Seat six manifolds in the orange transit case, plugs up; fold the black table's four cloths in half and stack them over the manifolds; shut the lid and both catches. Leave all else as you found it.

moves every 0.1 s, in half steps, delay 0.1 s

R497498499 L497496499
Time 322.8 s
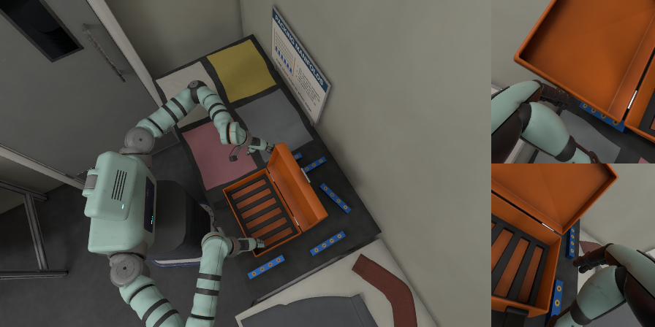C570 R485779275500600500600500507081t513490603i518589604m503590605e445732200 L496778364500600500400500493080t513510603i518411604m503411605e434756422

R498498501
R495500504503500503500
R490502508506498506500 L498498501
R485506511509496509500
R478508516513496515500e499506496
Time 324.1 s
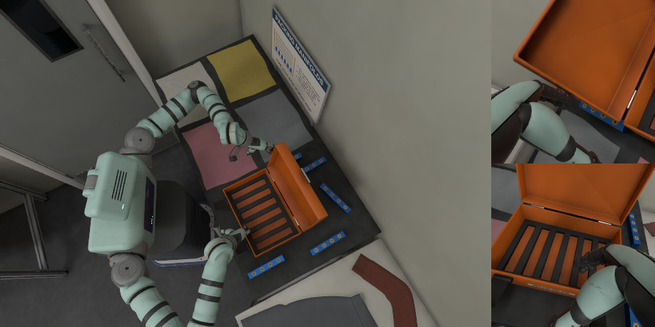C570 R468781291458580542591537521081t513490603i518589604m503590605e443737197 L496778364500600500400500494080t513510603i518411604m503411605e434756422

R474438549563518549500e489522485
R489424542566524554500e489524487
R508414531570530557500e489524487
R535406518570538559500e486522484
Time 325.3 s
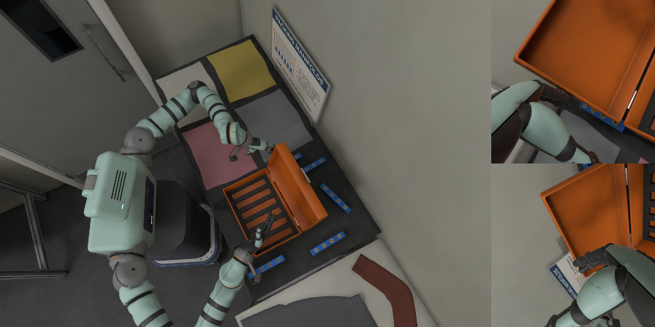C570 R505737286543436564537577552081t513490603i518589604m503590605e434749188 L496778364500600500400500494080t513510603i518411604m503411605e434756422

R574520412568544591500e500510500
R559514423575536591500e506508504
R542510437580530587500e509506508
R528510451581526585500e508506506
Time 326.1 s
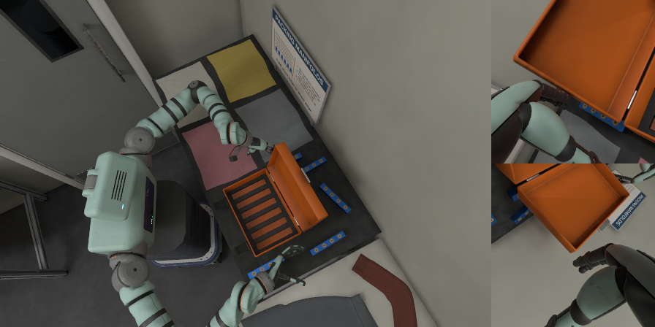C570 R528749256596527496502509600081t513490603i518589604m503590605e434752188 L496778364500600500400500494080t513510603i518411604m503411605e434756422

R460586494506500576500e518520515
R449584498496490569500e518520515
R443570500492484559500e518520515
R443554500492480551500e515516514
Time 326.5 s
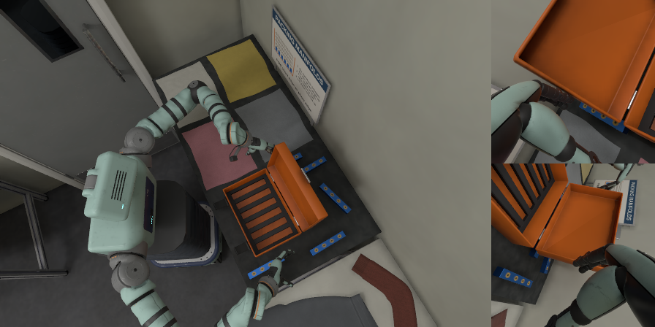C570 R519769254566575499501500600081t513490603i518589604m503590605e437756190 L496778363500600500400500494080t513510603i518411604m503411605e434756422

R445542499494478544500e516516516
R449532498496480537500e513514513
R455524498496480531500e513512513
R463516498496482525500e513510513
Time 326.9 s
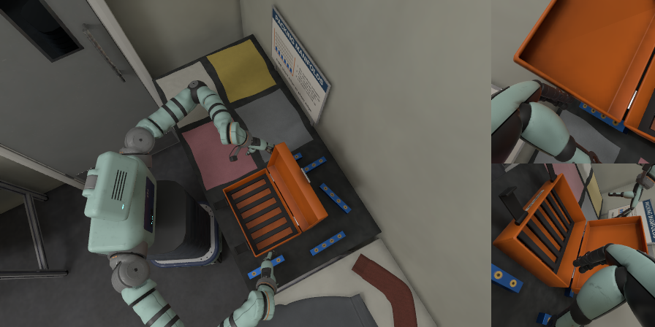C570 R506780254537593504485502599081t513490603i518589604m503590605e439759192 L496778364500600500400500494080t513510603i518411604m503411605e434756422

R472510499498484520500e510508511
R478508499498488513500e509506509
R485504499499492509500e506504506
R489500499e506504504
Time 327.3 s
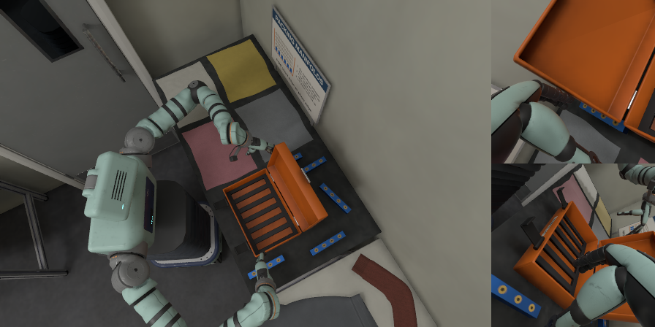C570 R500783254522597506473501596081t513490603i518589604m503590605e440761193 L496778364500600500400500494080t513510603i518411604m503411605e434756422

hold
hold
hold
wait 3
R496494501
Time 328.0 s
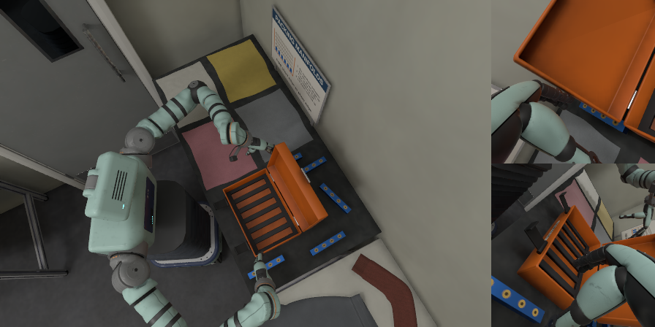C570 R499784254520598506471500596081t513490603i518589604m503590605e440761193 L496778364500600500400500493080t513510603i518411604m503411605e434756422

hold
hold
hold
R498500501500498500500m500499500
R498502501t500502501i500498501m500498500
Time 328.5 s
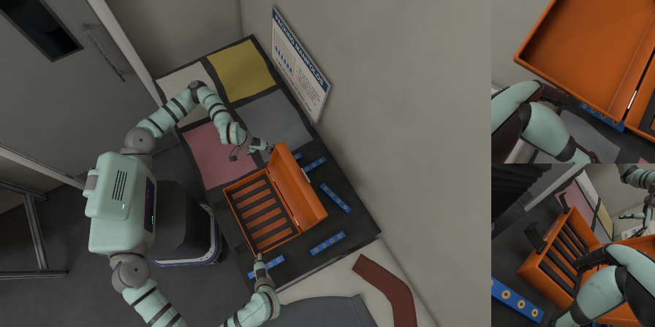C570 R498783254520598506471500596081t513490603i518589604m503590605e440761193 L496778364500600500400500494080t513510603i518411604m503411605e434756422

R498506501500498500500t500506502i500496501
R499512503500496500500t500502501i500498501m500498500
R499516503499494503500t500504501i500497501
R499518503499492503500t500512502i500492502m500495500
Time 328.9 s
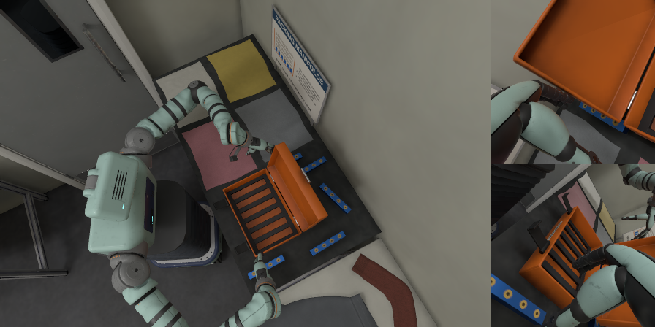C570 R499786254519598506469500595081t513493604i518586605m503587605e440763194 L496778363500600500400500494080t513510603i518411604m503411605e434756422

R499518503500492500500t500503500i500496500
R499520503500492500500t500504501i500498500m500498500
R499520503500494500500t500511502i500494501m500496501
R499520503498494501500t500500499i500499499m500495500
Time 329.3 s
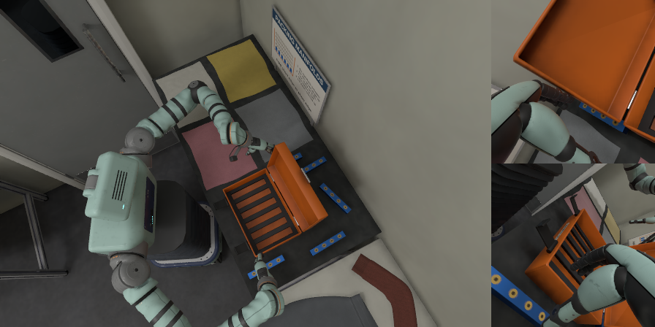C570 R499791254518598507463500593070t513499606i518581606m503584605e442765195 L496778364500600500400500494080t513510603i518411604m503411605e434756422

R499520503499492503500i500499499
R499520503501492502500t500496498m500496500
R499520503500492500500i500497500m500495500
R501518502498494501500t500503500i500496500m500495500
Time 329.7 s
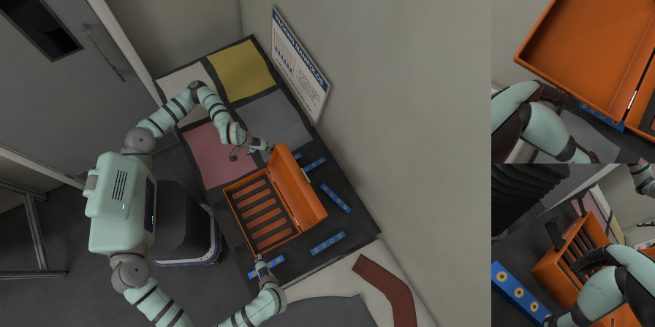C570 R499796255516598508458499591065t513501605i518579605m504578605e442768197 L496778364500600500400500494080t513510603i518411604m503411605e434756422

R501520502498494501500i500496500m500495500
R499522503500494500500i500497500m500495500
R499526503500496500500t500503500i500496500
R499528503i500496500m500497500
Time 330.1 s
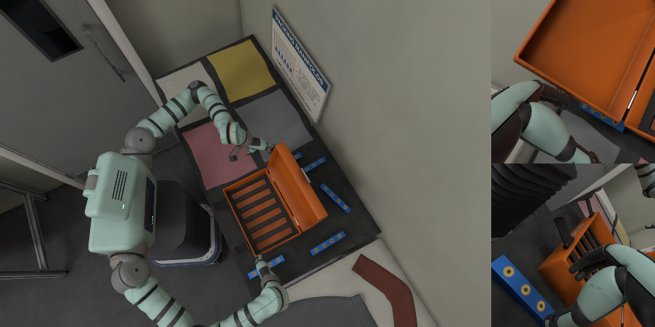C570 R500802255515598508454500589057t513503605i518574606m504572605e443770199 L496778364500600500400500494080t513510603i518411604m503411605e434756422

R498530501i500496500m500498500
R498532501t500503500i500496500m500498500
R499530503
R499524503t500503500m500498500
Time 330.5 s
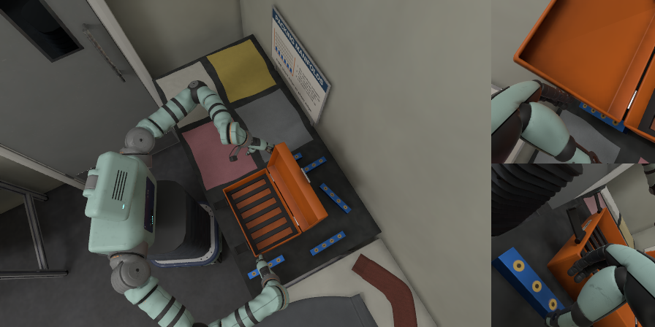C570 R500809256515599508453500588050t513506605i518569606m504569605e443774200 L496778364500600500400500494080t513510603i518411604m503411605e434756422

R498514501t500503500
R498508501
Rt500500499
Rt500506499i500494499m500498499
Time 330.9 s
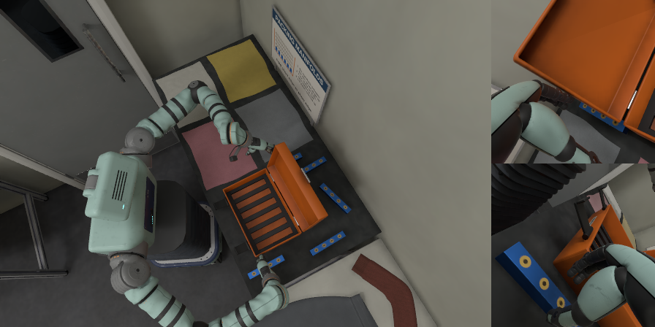C570 R500813256515598508453500588046t513509605i518568606m504567606e442777201 L496778363500600500400500494080t513510603i518411604m503411605e434756422

Rt501515498i500489498m500495498
Rt500501500i500501500m500501500
hold
R498500501
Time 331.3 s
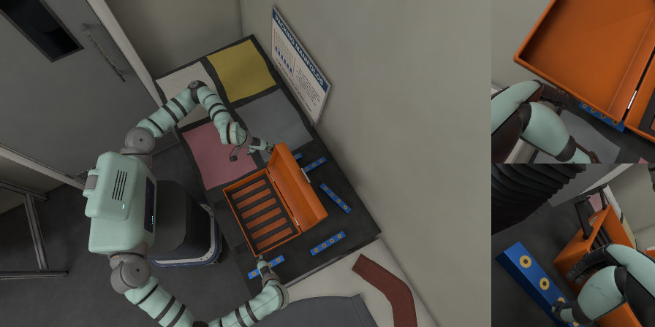C570 R500813256515599508453500588035t513516604i518563605m504565605e442777201 L496778364500600500400500494080t513510603i518411604m503411605e434756422

R498504501500498500500t500498500i500502500
R496510501
R496516501
R497520503497500499500i500499500m500501500
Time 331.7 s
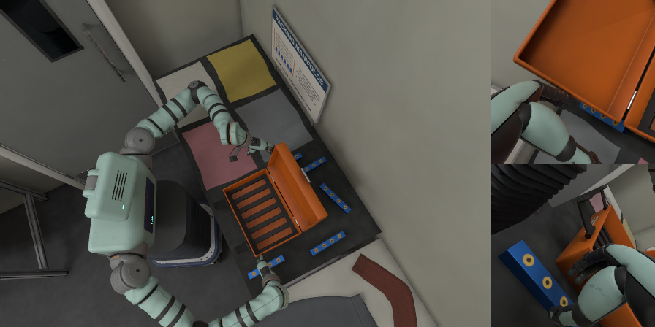C570 R500815255515599509453499588042t513512604i518567605m503566605e442777201 L496778363500600500400500494080t513510603i518411604m503411605e434756422

R497518505i500499500m499500500
R497516505t500501500m499500500
R497514503m500501500
R497510503
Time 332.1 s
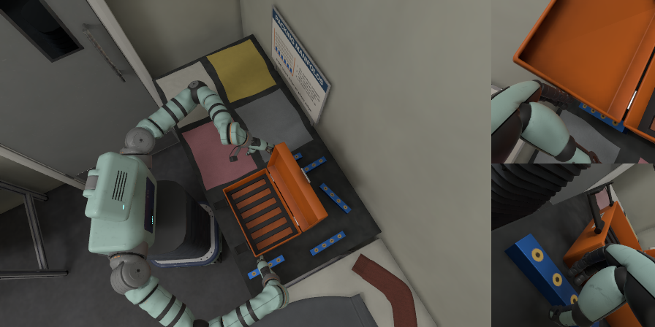C570 R500819256515599509453499588040t513512604i518566605m503565605e442780202 L496778363500600500400500494080t513510603i518411604m503411605e434756422

R497506503m501502500
R497502503
hold
Rt500503500i500497500m500498500
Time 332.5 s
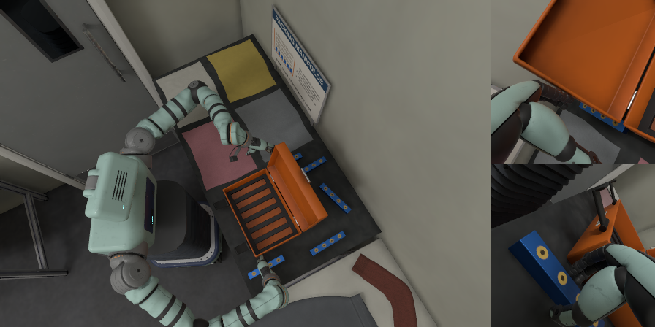C570 R500821256515599508453500588040t513513604i518566605m504565605e442781202 L496778363500600500400500493080t513510603i518411604m503411605e434756422

Rt500508500i500492500m500492500
Rt500512500i500488500m500489500
Rt500510500i500489500m500495500
Rt500503500i500495500m500495500
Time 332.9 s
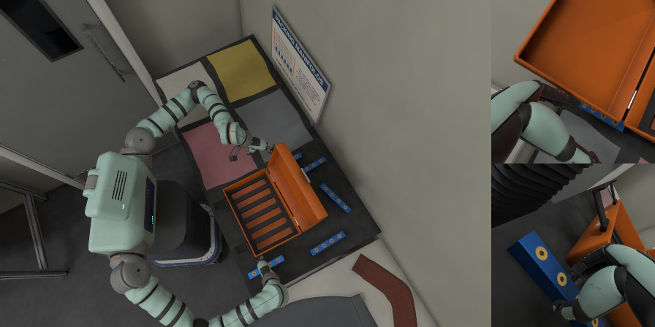C570 R500821256515599508453500588023t513521604i518557605m504557605e442781202 L496778364500600500400500493080t513510603i518411604m503411605e434756422

Rt500503499i500497499m500498499
Rt501515496i500491497m500494498
Rt502525491i499484494m500491496
Rt503527489i499483493m500490496
Rt503528489i499481493m500488496
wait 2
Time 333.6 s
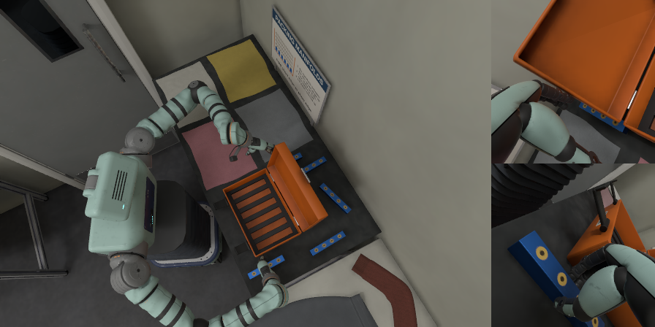C570 R500821256515599508453500588019t513523604i517555605m503555605e442781202 L496778363500600500400500494080t513510603i518411604m503411605e434756422

Rt503527489
Rt502525490i500484494m501490496
R498494501t502523491m501491496
R498490501t502522492i500486495
R498484501
R498478501
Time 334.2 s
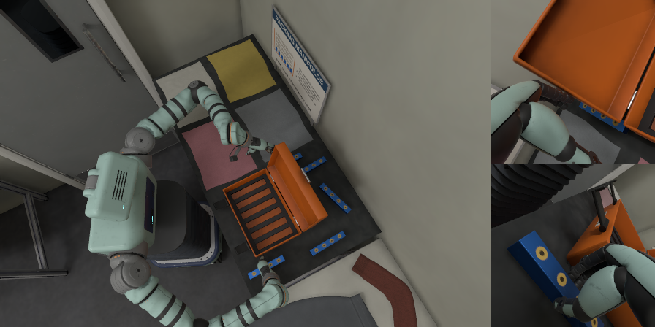C570 R500821256515599508453500588019t513523604i518554605m503555605e442781202 L496778363500600500400500494080t513510603i518411604m503411605e434756422

R498470501
R503460501
R508452504
R511446507
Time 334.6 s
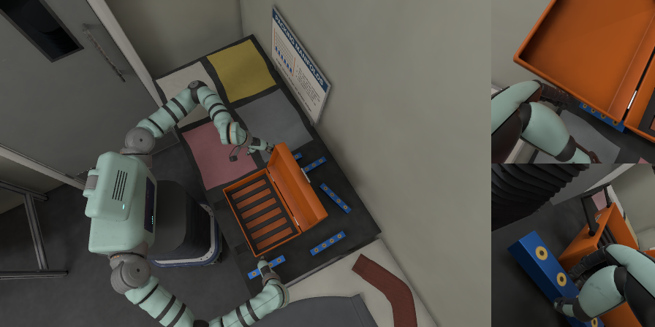C570 R501815256515599508453500588019t513523604i518554605m503555605e443778202 L496778363500600500400500494080t513510603i518411604m503411605e434756422

R515442508
R517442513
R518448523
R518458534
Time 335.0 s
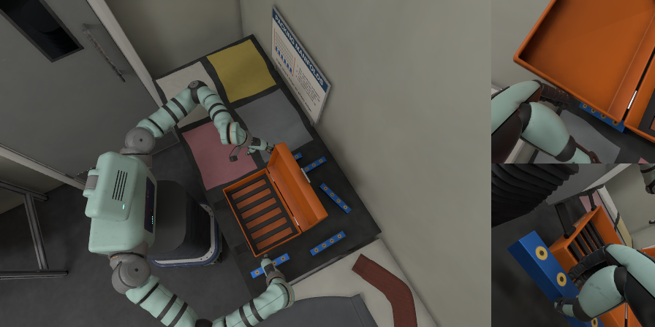C570 R504803258515599508453500588019t513523604i518554605m503555605e447771204 L496778363500600500400500493080t513510603i518411604m503411605e434756422

R519470544
R518480555499502498500
R514486561499504498500
R506488563
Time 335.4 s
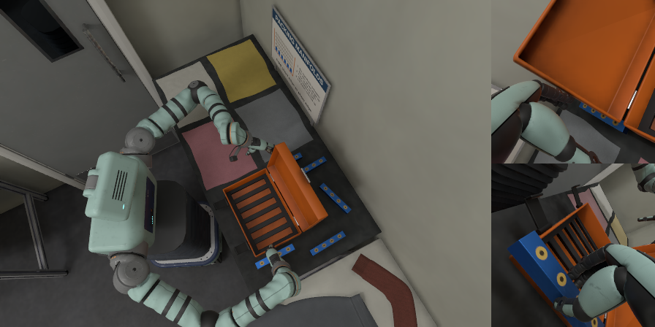C570 R509797267515599508453500588019t513523604i518554605m503555605e453768211 L496778364500600500400500493080t513510603i518411604m503411605e434756422

R494492565
R484496566
R474496566502500499500
R465496566
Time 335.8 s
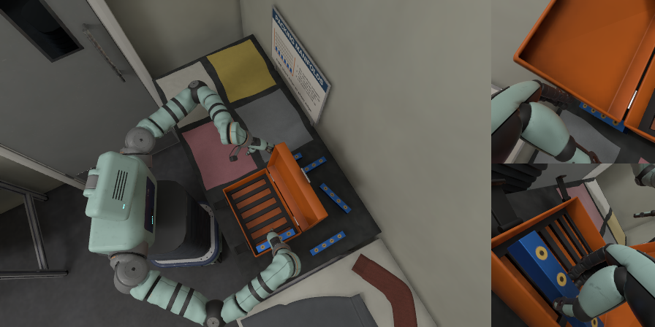C570 R509797282515599507454501589019t513523604i518554605m503555605e457768219 L496778364500600500400500493080t513510603i518411604m503411605e434756422

R463498565
R463498565
R465500565
R467500564
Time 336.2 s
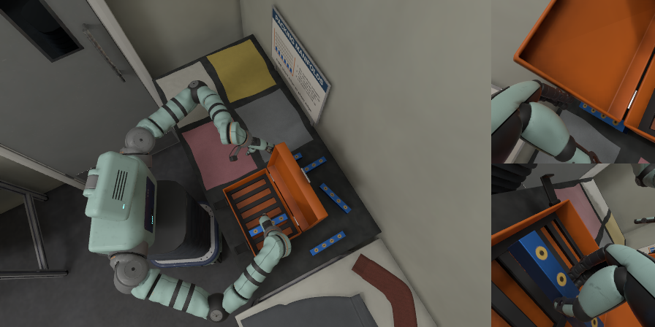C570 R502797297516599507454500589019t513523604i518554605m503555605e459770224 L496778364500600500400500493080t513510603i518411604m503411605e434756422

R469506559
R471512552
R476520542
R482526534
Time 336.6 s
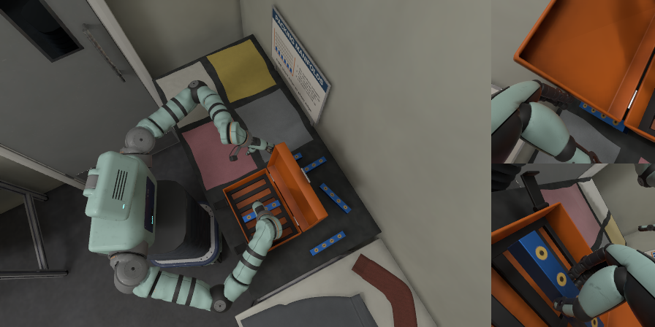C570 R496799310516599507454500589019t513523604i518554605m503555605e460773231 L496778364500600500400500493080t513510603i518411604m503411605e434756422

R487528523
R490528514
R494528506
R496526501
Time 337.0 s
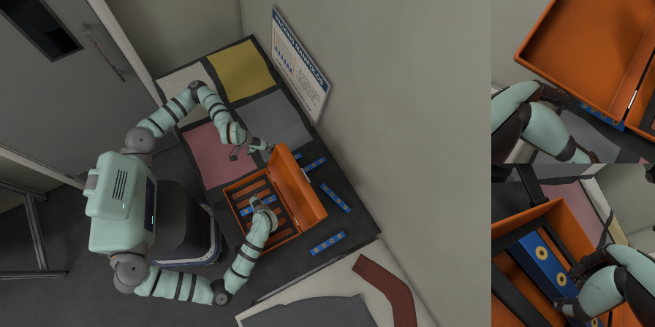C570 R493806316515599508454500589019t513523604i518554605m503555605e460777234 L496778364500600500400500494080t513510603i518411604m503411605e434756422

R497522499
R497518499
R497512499
R497504499
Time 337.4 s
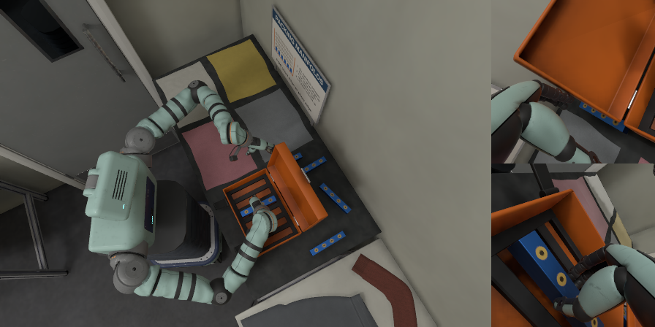C570 R493813317515598508454500589019t513523604i518554605m503555605e458781235 L496778364500600500400500494080t513510603i518411604m503411605e434756422

hold
R497496499
Rt500523492
hold
hold
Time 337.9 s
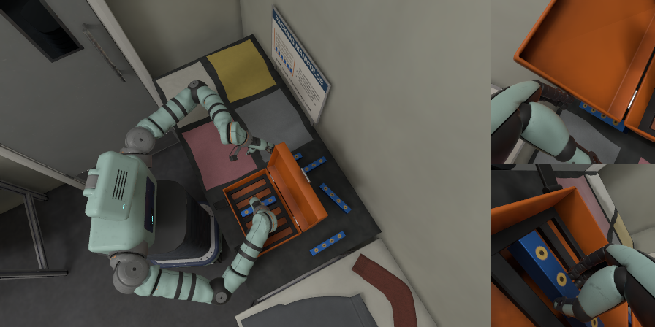C570 R493814317515598508454500589019t513523604i518554605m503555605e458781235 L496778364500600500400500494080t513510603i518411604m503411605e434756422

hold
hold
R497494497
hold
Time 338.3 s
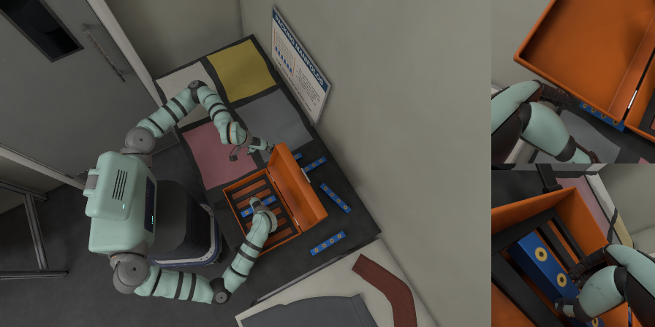C570 R493814317515598508454500589019t512523604i518554605m503555605e458781235 L496778364500600500400500494080t513510603i518411604m503411605e434756422

hold
hold
R497498499
R497500499
R497502499500502500500
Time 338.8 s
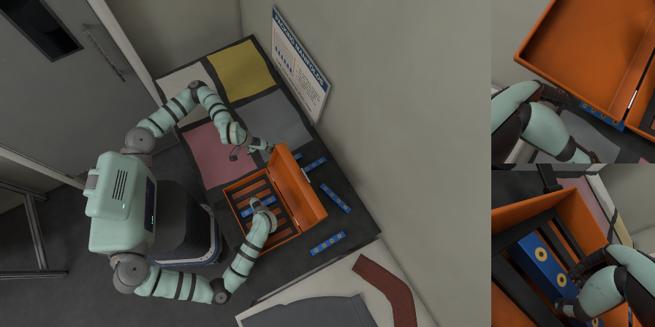C570 R493814316515598508454500589019t512523604i518554605m503555605e458781235 L496778364500600500400500494080t513510603i518411604m503411605e434756422

R497504499
R497506499
R497506499499502503500
R497506499t502523492
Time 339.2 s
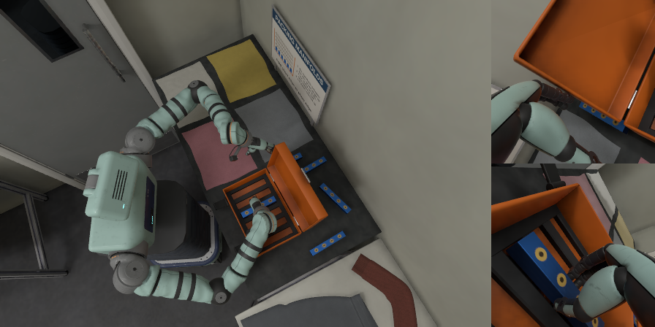C570 R493816317515599507455500589019t512523604i518554605m503555605e457782235 L496778364500600500400500494080t513510603i518411604m503411605e434756422

R497506499500500500500
R497506499
R497504499
hold
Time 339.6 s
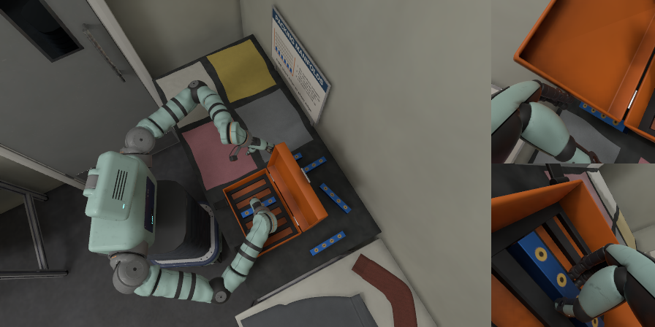C570 R493818317514599507456500590019t512522604i518554605m503555605e457783235 L496778364500600500400500494080t513510603i518411604m503411605e434756422

R497502499
Rt503524491
hold
R499502496
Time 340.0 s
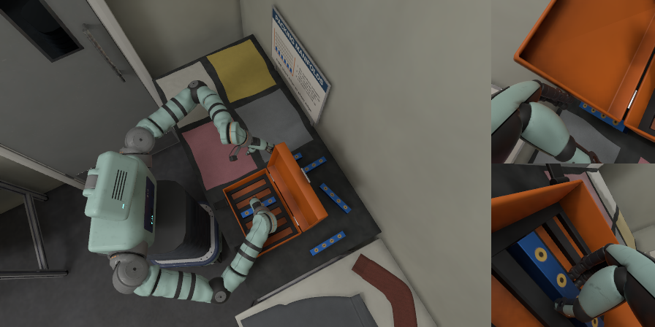C570 R492818317514599507456500590019t512522604i518554605m503554605e457784235 L496778364500600500400500494080t513510603i518411604m503411605e434756422

hold
R499504498t502519494i499489497m501493498
R499502498t500507498i500496499m500497499
R499500498t500499500i500501500m500501500
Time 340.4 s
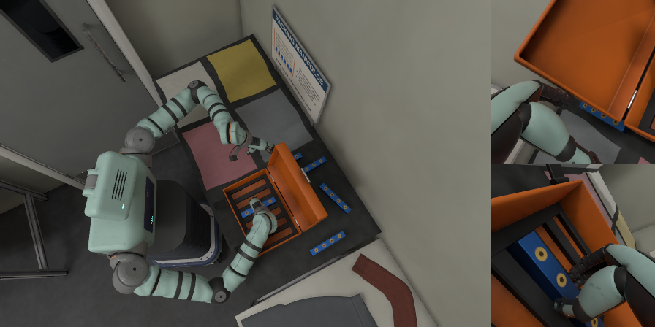C570 R492818317514599508455499590020t513522604i517554605m504555605e457784235 L496778364500600500400500494080t513510603i518411604m503411605e434756422

R499496498t500499500i500501500
R497492499t500499500i500502500m500502500
R497482499t500499500i500503500m500503500
R497472497t500498500
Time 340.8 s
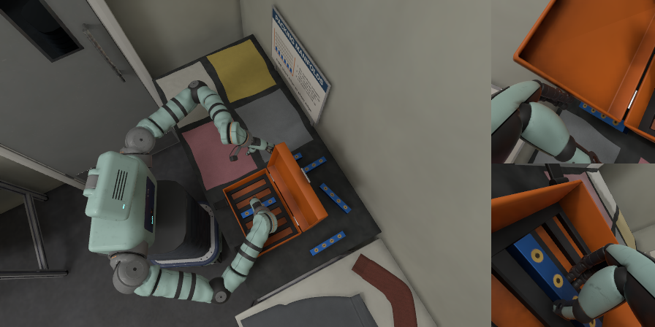C570 R493817317514599507456500590024t513519605i517556605m503556605e457783235 L496778364500600500400500494080t513510603i518411604m503411605e434756422

R498464494t500495500i500505500m500506500
R499458492t500498500i500503501m500503500
R502450487t500497500i500505501m500504500
R504446482i500503500
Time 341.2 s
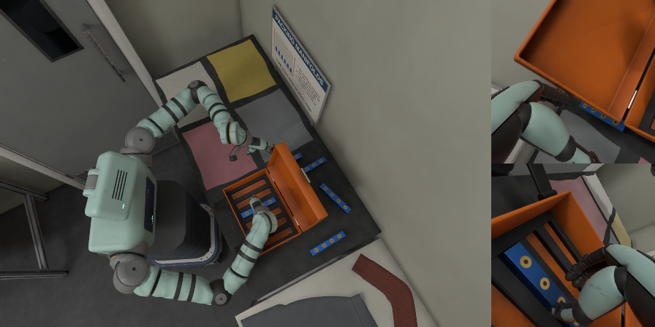C570 R493809315515599507456500590032t512516605i517561605m503561605e459779234 L496778364500600500400500494080t513510603i518411604m503411605e434756422

R507442477t500497500i500504500m500503500
R507442470t500499500i500502500
R510450461499502498500t500498500i500502500m500502500
R516460453501506497500i500502500m500502500
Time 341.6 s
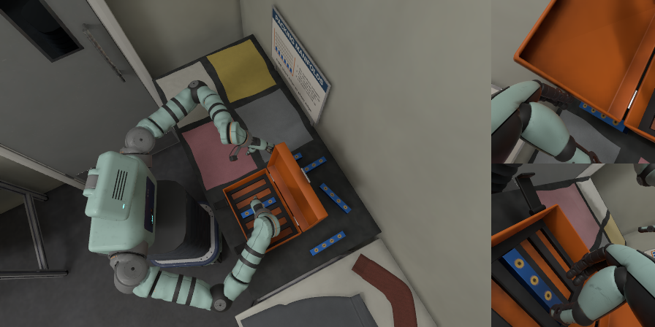C570 R495797310515599507456500590037t512514605i518564606m503564605e460772230 L496778364500600500400500494080t513510603i518411604m503411605e434756422

R519470443501508497500
R522478434501508497500t500499500
R525484430501508497500
R525486429501510497500t500499500m500501500
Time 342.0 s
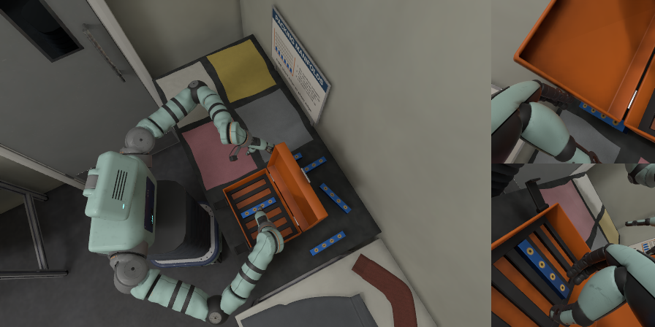C570 R500792297518598507461500592040t512513605i518566605m503566606e458768222 L496778364500600500400500494080t513510603i518411604m503411605e434756422

R526486428501512496500
R526486428501510496500t500499500i500501500
R525488429499510496500
R525486430501510496500
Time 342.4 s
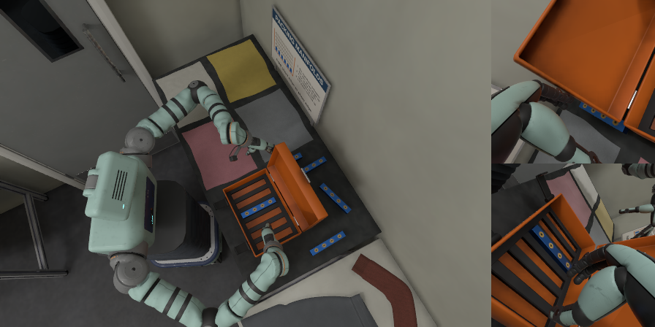C570 R506789280521598507469500595042t512512605i518566605m503567606e454767213 L496778364500600500400500494080t513510603i518411604m503411605e434756422

R525486430501510496500
R525486430501510496500t501499500i500501500m500501500
R521488438501510497500
R518488447499508498500
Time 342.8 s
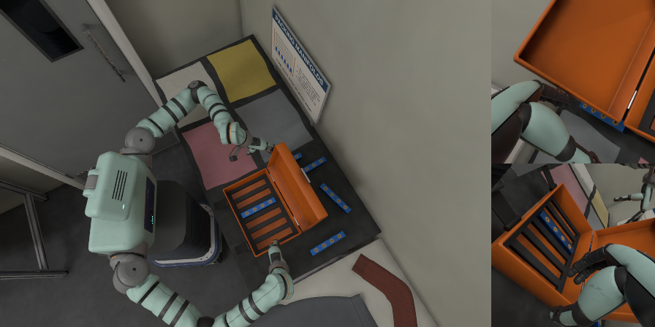C570 R512787265524597506476500597043t513512605i518567605m503567606e451765206 L496778364500600500400500494080t513510603i518411604m503411605e434756422

R513492462499506498500
R506494479499504498500
R501494491
hold
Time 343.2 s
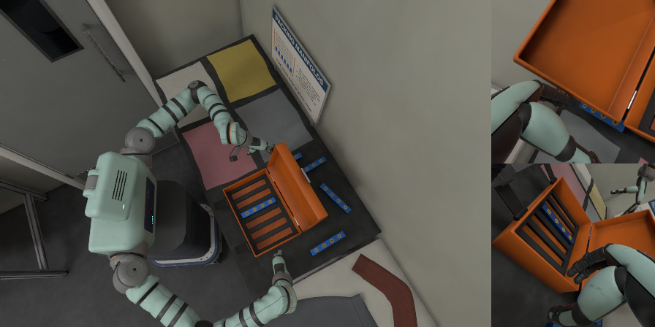C570 R515786258525597505480500598043t513511605i518568605m503568606e449763203 L496778364500600500400500494080t513510603i518411604m503411605e434756422

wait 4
R496498501
hold
hold
R498496501 L497498505500504500500t500499500i500501500
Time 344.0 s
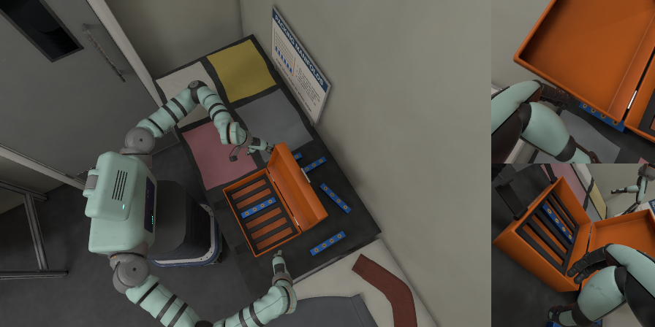C570 R515786258525597505480500598043t513511605i518568605m503568606e449763203 L496778364500600500400500494080t513510603i518411604m503411605e434756422

L497498511500508500500t500498501i500502501m500503500
L500500519499512498500t500493502i500504501
L503502527499518498500t500497501
L506502532500524500500t500496501
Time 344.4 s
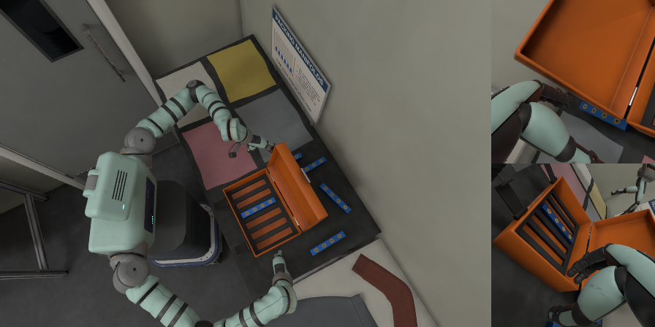C570 R515786258525597505480500598043t513511605i518568605m503568606e449763203 L496778366500600500400500501080t513507604i518414605m503413605e432758424

L511506532500528500500t500492501i500504501m500502500
R498498501 L516508528499530498500t500498500i500503500m500505500
L519508525499532498500t500494501i500506501m500503500
L522510522500532500500t500502499i500500499
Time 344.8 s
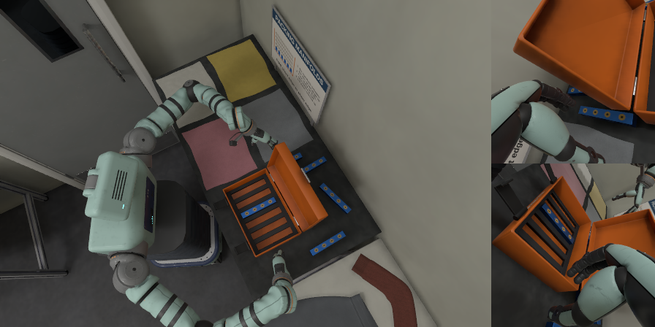C570 R515786258525597505480500598043t513511605i518568605m503568606e449763203 L500780373500600500403500523071t513501605i518419606m503416605e427762427

L522512520500532500500t500499499i500503499m500505500
L522512520500532500500
L523512520502532499500t500498499i500504500m500505500
L523514513501532497500t500497500m500501500
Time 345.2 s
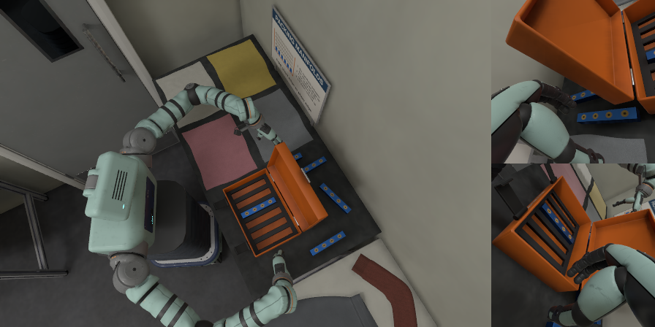C570 R515786258525597505480500598043t513511605i518568605m503568606e449763203 L505784378499600499411500547066t513500605i518422605m504421605e427766426

L524514509499532498500t500489501i500508501m500504500
L527518506500532500500t500497500i500502500m500502500
L530520501502532499500t500497500i500501500m500501500
L528522497502530499500t500489499i500506500m500504500
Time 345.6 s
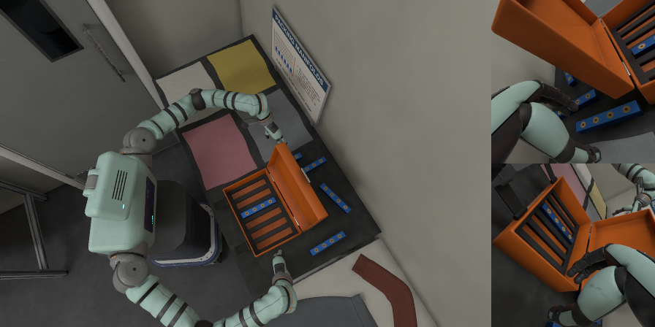C570 R515786258525597505480500598043t513511605i518568605m503568606e449763203 L511788380499600499426500567055t513494605i518427606m504424605e431770422

L528522495501530497500t500497500i500504500m500505500
L525524494501528497500m500505500
L522524490500524500500t500498500i500501500m500501500
L516528486500520500500t500501500i500500499m500503500
